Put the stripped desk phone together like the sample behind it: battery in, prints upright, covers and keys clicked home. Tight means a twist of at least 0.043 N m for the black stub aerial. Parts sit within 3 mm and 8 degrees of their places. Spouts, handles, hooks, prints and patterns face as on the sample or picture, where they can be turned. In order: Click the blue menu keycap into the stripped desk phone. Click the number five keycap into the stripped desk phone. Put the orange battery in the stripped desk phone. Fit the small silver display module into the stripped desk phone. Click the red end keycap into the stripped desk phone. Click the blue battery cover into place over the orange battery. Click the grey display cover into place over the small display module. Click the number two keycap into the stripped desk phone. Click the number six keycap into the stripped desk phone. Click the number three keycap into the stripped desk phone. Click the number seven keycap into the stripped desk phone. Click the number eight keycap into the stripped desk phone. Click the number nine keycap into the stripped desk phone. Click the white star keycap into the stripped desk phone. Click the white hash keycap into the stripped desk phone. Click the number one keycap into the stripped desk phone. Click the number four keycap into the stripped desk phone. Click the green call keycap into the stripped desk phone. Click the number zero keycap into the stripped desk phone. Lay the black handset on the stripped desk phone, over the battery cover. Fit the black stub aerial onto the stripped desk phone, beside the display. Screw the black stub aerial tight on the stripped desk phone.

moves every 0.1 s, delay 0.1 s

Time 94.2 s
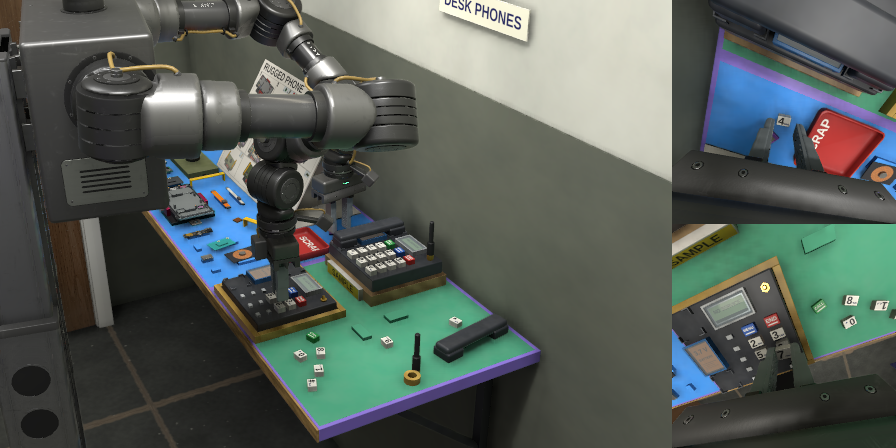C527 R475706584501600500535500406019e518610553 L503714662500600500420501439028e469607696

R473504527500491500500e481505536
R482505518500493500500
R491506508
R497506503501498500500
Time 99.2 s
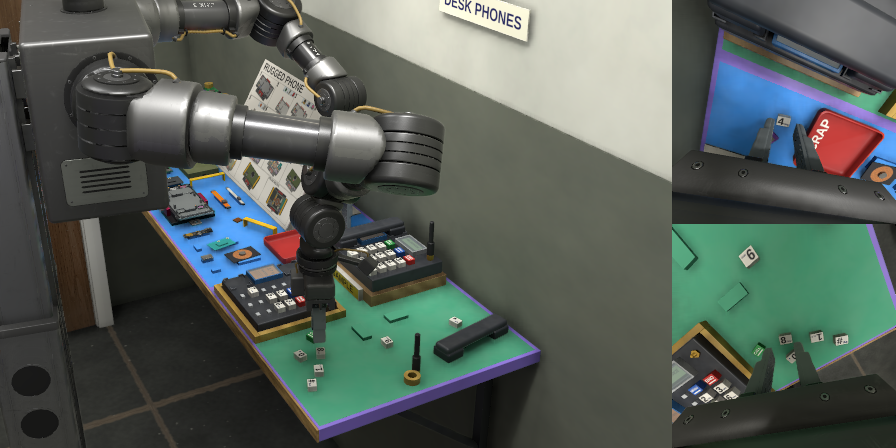C527 R494712558500600500509500400028e525611515 L503714662500600501420501439028e469607696

hold
hold
hold
R499507501
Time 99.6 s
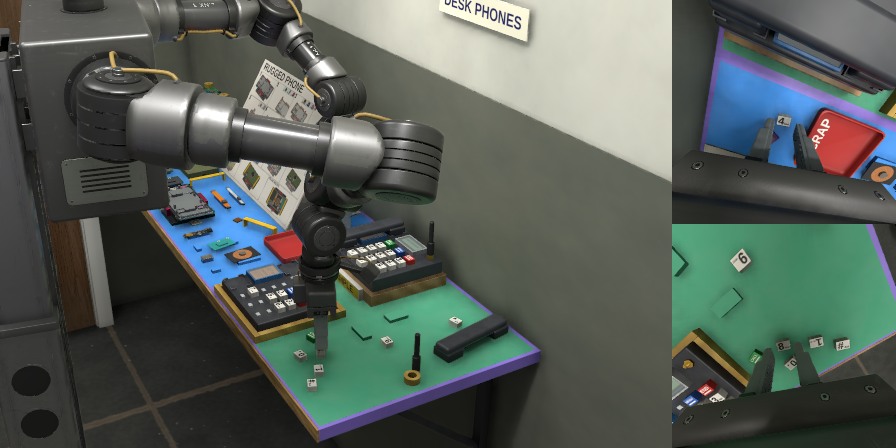C527 R495714557500600500507500400028e524613514 L503714662500600500420501439028e469607696

R499514501
R499516501
R500513500
R499508500
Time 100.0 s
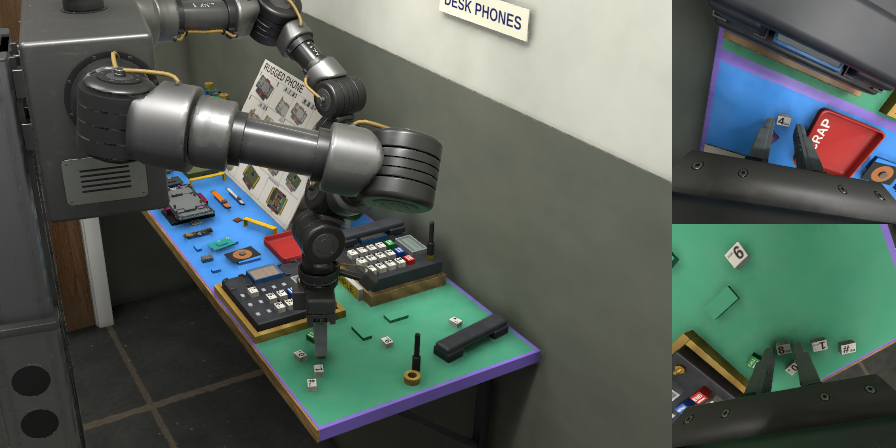C527 R495718557500600500507500400028e524616514 L503714662500600500420501439028e469607696

R500504500
hold
hold
hold
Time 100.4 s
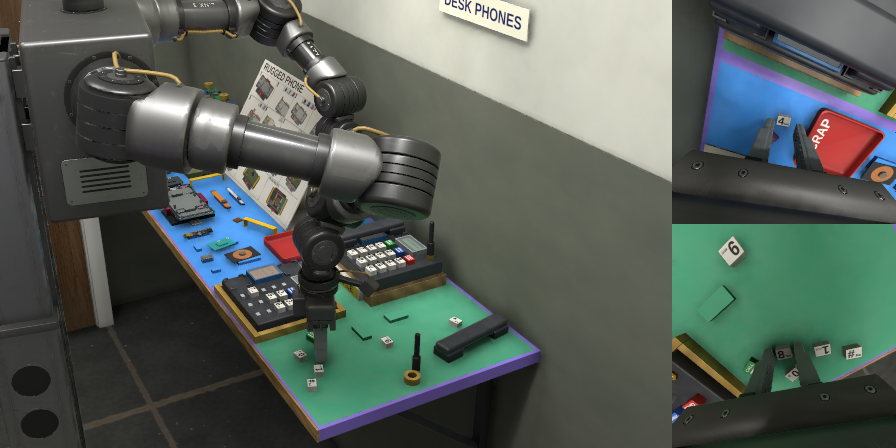C527 R495721557500600500507500400028e523618514 L503714662500600500420501439028e469607696

R499500500500501500472
hold
hold
hold
hold
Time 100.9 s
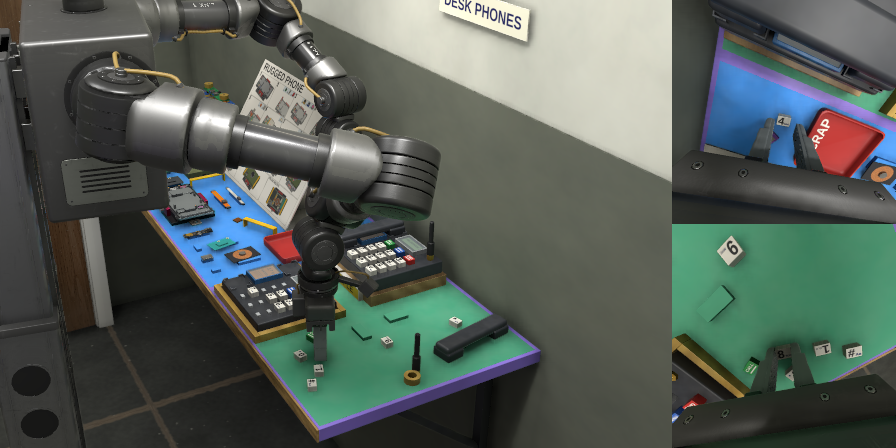C527 R495721557500600500506500400019e523618514 L503714662500600500420501439028e469607696

hold
R500497500
R500491500
R499482501500498500500
R497473503499495500500
R489471512499492500500
